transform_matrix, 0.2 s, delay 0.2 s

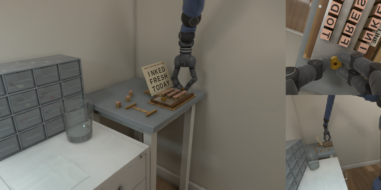R -139 -989 48, 0 0 -100, 72 -69 0, 11, tips 0 -17 176, 15 17 178, -15 17 178. Base. Camera 445 -89 409, -34 -87 -36, -93 37 -1
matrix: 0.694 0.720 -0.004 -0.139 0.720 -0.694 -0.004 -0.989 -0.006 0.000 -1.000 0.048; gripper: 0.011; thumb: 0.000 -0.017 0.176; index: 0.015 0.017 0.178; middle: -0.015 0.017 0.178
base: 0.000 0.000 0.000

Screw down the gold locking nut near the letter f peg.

matrix: 0.997 -0.077 -0.006 -0.137 -0.077 -0.997 -0.003 -0.988 -0.006 0.003 -1.000 0.049; gripper: 0.000; thumb: 0.000 -0.008 0.172; index: 0.015 0.011 0.175; middle: -0.015 0.009 0.175
